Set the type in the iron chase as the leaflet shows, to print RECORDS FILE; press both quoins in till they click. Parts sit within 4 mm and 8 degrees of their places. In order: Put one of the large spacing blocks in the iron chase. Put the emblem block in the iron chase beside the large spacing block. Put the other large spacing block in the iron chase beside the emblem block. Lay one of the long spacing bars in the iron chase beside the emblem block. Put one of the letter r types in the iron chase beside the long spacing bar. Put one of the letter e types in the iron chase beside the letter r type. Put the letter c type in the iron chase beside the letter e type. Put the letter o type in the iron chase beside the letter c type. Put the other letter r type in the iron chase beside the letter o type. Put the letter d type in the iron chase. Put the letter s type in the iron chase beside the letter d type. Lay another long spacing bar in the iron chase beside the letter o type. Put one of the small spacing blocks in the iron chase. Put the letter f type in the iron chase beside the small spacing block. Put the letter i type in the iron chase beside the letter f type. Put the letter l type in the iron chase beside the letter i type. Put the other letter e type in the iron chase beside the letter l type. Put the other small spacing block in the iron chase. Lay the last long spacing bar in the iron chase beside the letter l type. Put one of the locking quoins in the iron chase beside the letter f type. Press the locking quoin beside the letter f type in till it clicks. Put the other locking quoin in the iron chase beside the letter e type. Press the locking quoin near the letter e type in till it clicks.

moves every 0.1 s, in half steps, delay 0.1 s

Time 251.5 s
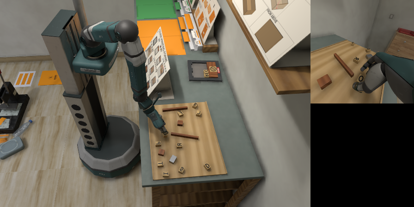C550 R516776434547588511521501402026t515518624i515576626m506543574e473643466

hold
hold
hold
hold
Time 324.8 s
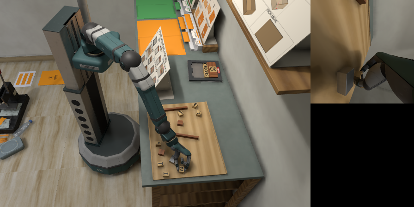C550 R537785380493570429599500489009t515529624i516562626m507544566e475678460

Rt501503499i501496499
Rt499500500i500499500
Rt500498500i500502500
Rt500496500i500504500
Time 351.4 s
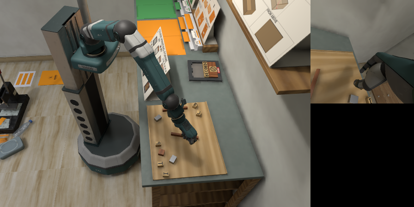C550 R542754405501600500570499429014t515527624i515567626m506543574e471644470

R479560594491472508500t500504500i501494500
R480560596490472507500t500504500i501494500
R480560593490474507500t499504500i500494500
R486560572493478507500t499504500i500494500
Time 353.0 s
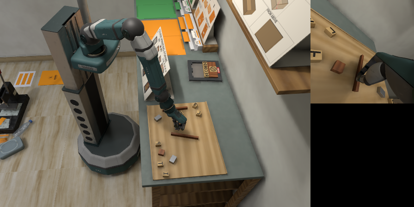C550 R535778436494599488589500454000t515540625i517551626m506543572e479647477

R500518500
R500522500t500504498m500500498
R498524501
R500522500
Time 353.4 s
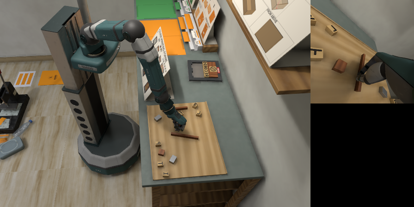C550 R535781436493599488589500454000t515540625i517551626m507543569e480649476

R500520500
R500514500i500496499
hold
R497500492500502500500t501504499
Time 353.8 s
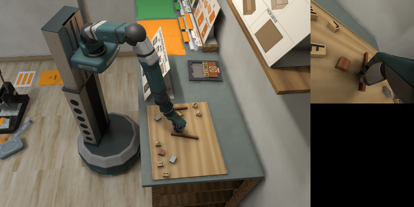C550 R535785436494599488589500454000t515540624i517551626m507544569e481653475

R495500482
R494500477500504500500i501497499
R493500476500504500500t501504498
R495500475500504500500i501498499
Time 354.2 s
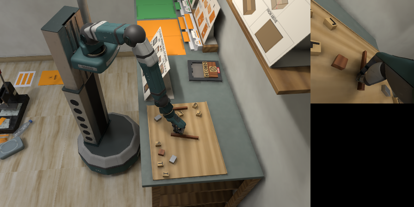C550 R534785433493599488588500453000t515539625i517550625m507544569e480653474

R496500476500504500500t500502499i500501500m500500501
R499498477500504500500t500503499i500501500
R499498477500504500500i500501500
R498500475m500500501
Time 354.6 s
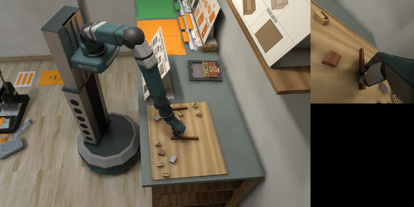C550 R533785428493599488587500450000t515538624i518549625m507543569e479655472

R499500477500502500500
R500500486500502500500
hold
R499500506
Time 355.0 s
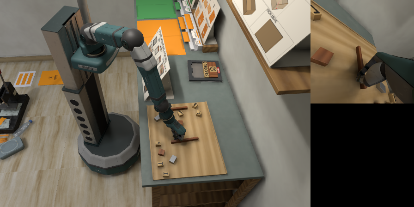C550 R533785423492599488586500448000t515538624i518549625m506543570e478656470

R499492513500498500500
R500452514
R500416514500498500500
R499434510
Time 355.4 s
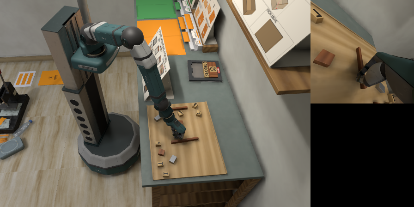C550 R533781425493599488586500449000t515538624i518549625m506543570e477652472

R499476503t500503499
hold
hold
Rt500503498
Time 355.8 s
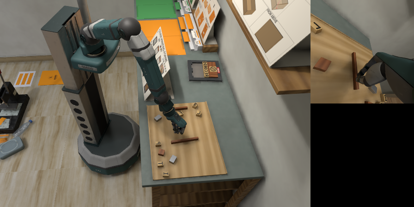C550 R533773426493599488586500449000t515538624i518549625m506543570e475645474

hold
Rt500504498i500501500m500500499
hold
R502498499502504499500
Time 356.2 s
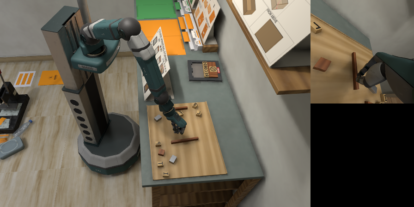C550 R533773426493599488586500449000t515537624i518549625m506543570e475645474

R504500492512524489500t500500499i500506501m500500501
R508504487525546480500t500492500i499515502m500500503
R509506484530556473500t500487500i498519502m500500505
R507506486528556469500i497521502
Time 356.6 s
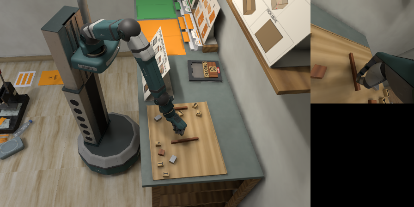C550 R534773425499600499576500435000t514536623i518551626m506543571e475646473

R508504487525554466500t500494501
R508506487522554461500i499503498
R507508488519552456500
R507512488516546456500t501501500
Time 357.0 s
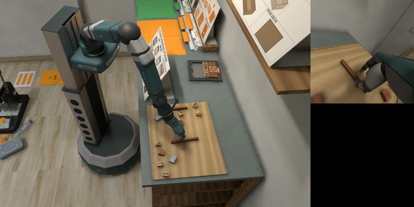C550 R538774423527595513543500410017t514525624i515570627m507543574e475649471

R506524491511534463500
R504534495507522474500t500501500
R502524496503510486500t500501500
hold
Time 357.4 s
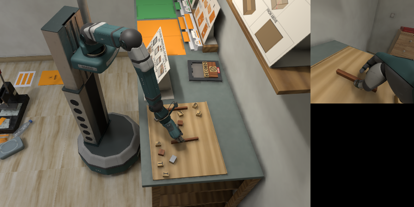C550 R540778421554583510518500402015t515526624i515568625m507544574e477656468

hold
hold
hold
R506512501t500501500
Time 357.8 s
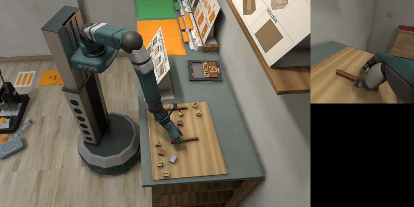C550 R540779421556582510517500401014t515526624i515568625m507544574e477657468

R511522502501500497500
R517528503499500496500
R514526503
R508516502501500497500
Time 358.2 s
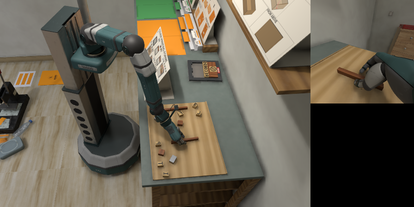C550 R543784422557581510517500401013t515527624i515568625m507544574e479662468

hold
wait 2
Rt500504500i500497500
hold
Rt500504500i500497500
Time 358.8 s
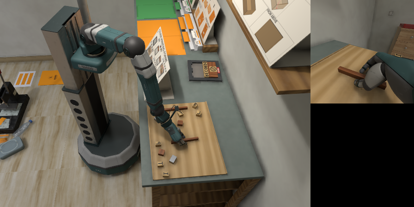C550 R543785422558581510517500401012t515528624i515567625m507544574e479664468

Rt500504500i500497500
Ri500497500
Rt500504500i500496500
Rt500504500i500496500
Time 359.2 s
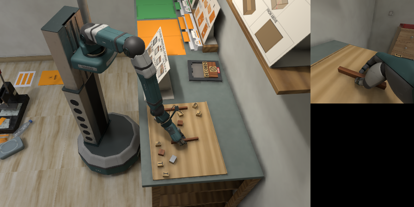C550 R543785422558581510517500401005t515533624i516563626m507544574e479664468

Ri500496500
Rt500504500i501496500
Rt500502499i501498499
Rt500504498i501495498m500500497
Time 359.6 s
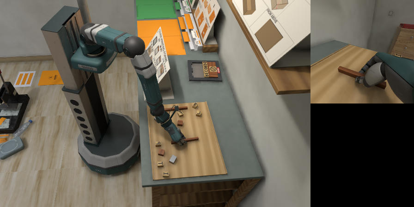C550 R543785422558581510517500401001t515536625i516560626m507544574e479664468

Rt500504498
Rt500506499i500494499m500500497
Rm500500497
Rm500500497
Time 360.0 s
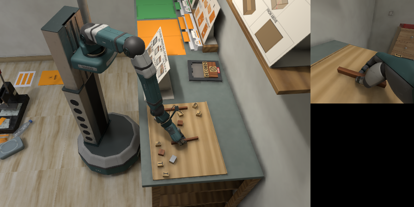C550 R543785422558581510517500401001t515536624i516559625m507544572e479664468

Ri501494498m500500497
hold
Rt501505498m500500497
hold
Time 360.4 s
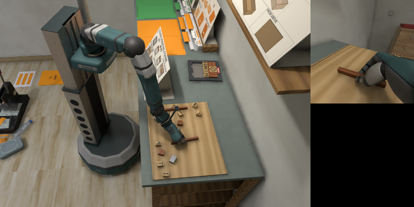C550 R543785422558581510517500401000t515536625i516559626m507544568e479664468

R502498499498492511500
R504496499493478529500
R506494498488466539500
R507494500486460541500
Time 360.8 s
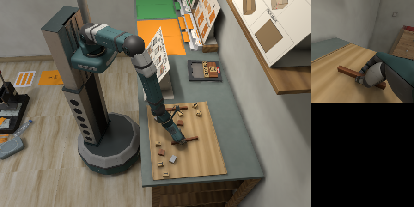C550 R544785422549586512524500403000t515536624i516559626m507544566e479662468

R509496499484456537500
R508498502482454534500
R507498503481454532500
R507498503479452529500
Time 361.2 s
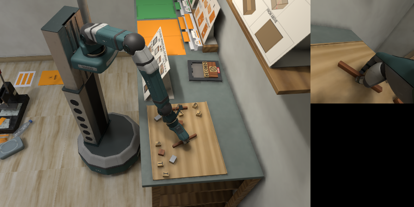C550 R544785421519598511554499416000t516536624i516559625m507544566e480660469

R506498506476452526500
R504500507474452522500
R503500505480462516500
R501500502488482508500
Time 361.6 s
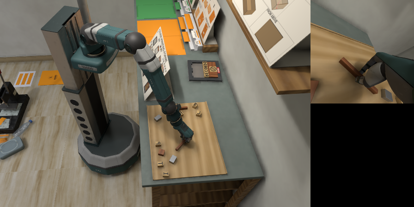C550 R544785422498600496580500440001t516536624i516559625m507544566e481660471

R500490500
R500474500500500500500
R500462500507512496500
R498456497520532487500
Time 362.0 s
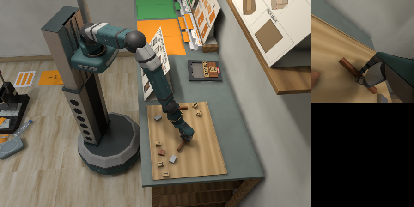C550 R544782422495599491585500447001t516536624i516559625m507544566e481658472

R516456484522538483500
R549460465515526487500
R573466451509516492500
R581466448507512493500
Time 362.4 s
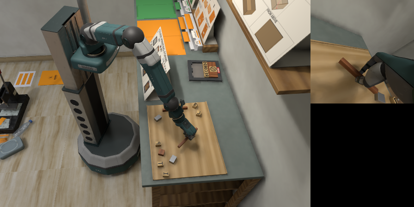C550 R549773419504600504571500430001t516536624i516559625m507544566e479655472

R561472459506508494500
R530486480
hold
R500500500499500498500
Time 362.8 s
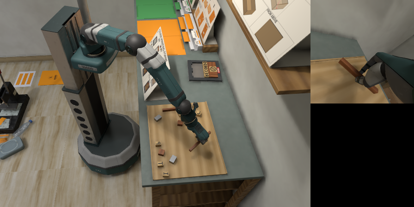C550 R562768411508599508567501426001t516536624i516559625m507544566e482663471

hold
R507500493
R522500483
R524500482
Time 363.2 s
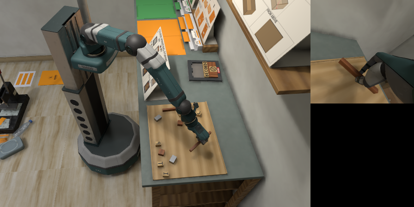C550 R562768410508599507567500426001t516536624i516559625m507544566e482664471

R515500490
R503498498
hold
hold
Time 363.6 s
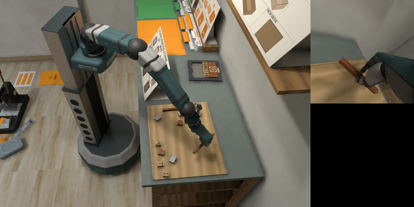C550 R566768408508599507567500426001t516536624i516559625m507544566e483668470

B497500503
B486500511
B472499522
R495494503 B458499532
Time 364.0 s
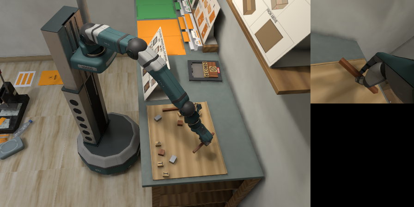C550 R566769410508599508568500427001t516536624i516559625m507544566e481668472

B448498539
R498498501 B442498544
B441498546
R500500500 B443498545
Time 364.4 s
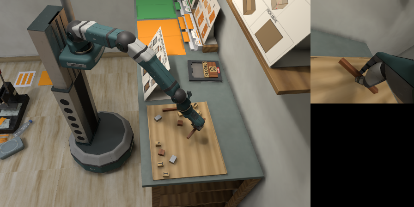C550 R557768434507599508576500435001t516536624i516559625m507544566e467668485

B448498541
B458499532
B472499521
B487500511
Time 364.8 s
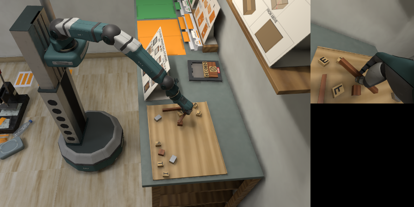C550 R545768458506599509583500444001t516536624i516559625m507544566e450668498

R504504499 B503500508
B519500516
R504502501 B534501530
B546501543
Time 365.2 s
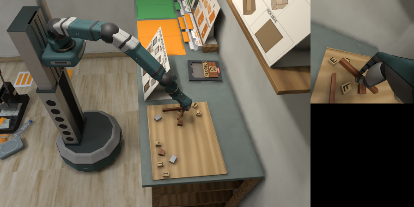C550 R548768465506599509585500447001t516536624i516559625m507544566e451668501

R505502503 B554502550
B558503554
R500500502 B557503553
B552502547
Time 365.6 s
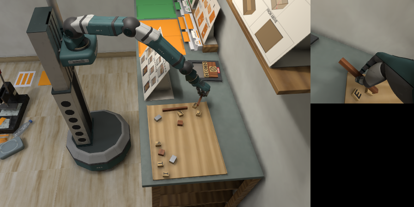C550 R578768495504599510592500460001t516536624i516559625m507544566e477668517

B543501538
R496498498 B530501528
R496496496 B515500515
R496496496
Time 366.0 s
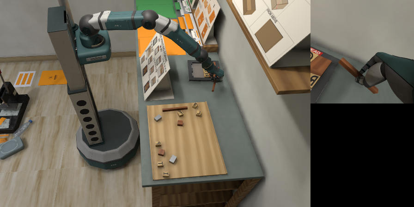C550 R600769522503599510596500471001t516536624i516559625m507544566e496668532

R496496496
hold
hold
hold
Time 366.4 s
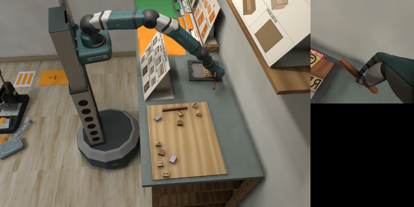C550 R601768523503599510596500472001t516536624i516559625m507544566e497668533

hold
R480506545500492502500t501508498i501494498
R460512592498484502500t501509498i501493498m500501499
R451512610498482502500m500501498
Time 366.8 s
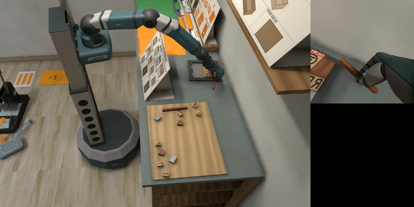C550 R599769526502599511596500474000t516536624i516559625m507544566e497666534

R451512610498482504500i501492498m500501498
R452516610498480504500m500500498
R454518608498480504500
R460522598500484504500
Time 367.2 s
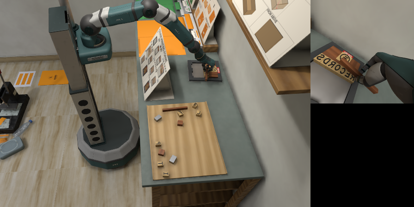C550 R589772549499600509599502488000t516537625i516559626m507545564e496659544

R467526577500486502500
R482518545
hold
R498500504500500502500
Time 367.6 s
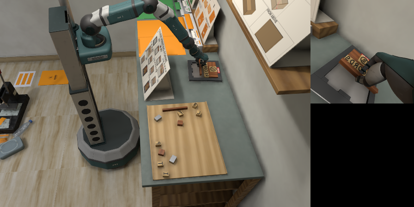C550 R582776565497600508600503498000t516536625i516559626m507545563e495658552

hold
hold
hold
hold
R500510500500500498500
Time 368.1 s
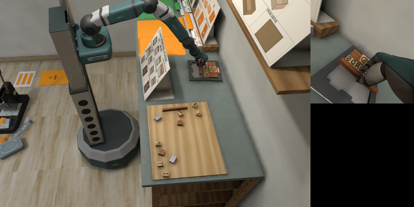C550 R582776566496600508600504498000t516537625i516559626m507545563e495658552

R500522502500498496500
R500526502
R500524500500498498500
R498516494
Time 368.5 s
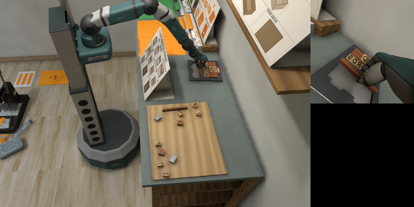C550 R582780566498600508600502499000t516537625i516559626m507545563e496661552

R500508490500500498500
hold
R500502496
R500506498
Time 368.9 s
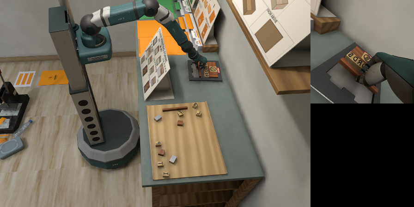C550 R582782565499600508600501499000t516536625i516559626m507545563e497663552

R500508498
R500510498
R500510498
Rt498508497m500500499
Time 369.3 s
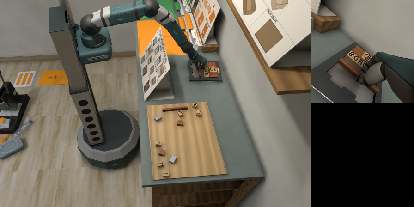C550 R582784565499600508600501499000t517536625i516559626m507545563e497664552

hold
hold
Rt500504499i501496499
Rt501500500i500500501m500500501
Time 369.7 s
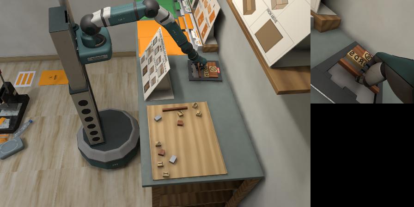C550 R582785565499600508600501499000t516536624i516559626m507545563e497664552

Rt500498500i499502500
Rt500496500i499504499
Rt499494500i499505499m500500502
Ri500504499m500499505
